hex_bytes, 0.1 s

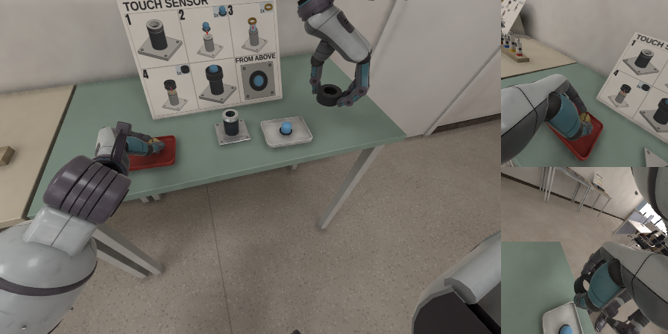R 189 295 450, 0 100 0, 85 0 -52, 44, tips 24 24 153, 29 88 154, 5 89 153. L -255 402 388, 35 64 68, 88 2 -48, 12, tips 21 -36 153, 23 -81 155, 9 -55 78. Base. Camera 441, 0 79 61, 100 0 0

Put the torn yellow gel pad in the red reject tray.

800800800800800800C1380080080080080080080080080080E8017D2800800800CE57FF82A8008007C880180080D84D800800800
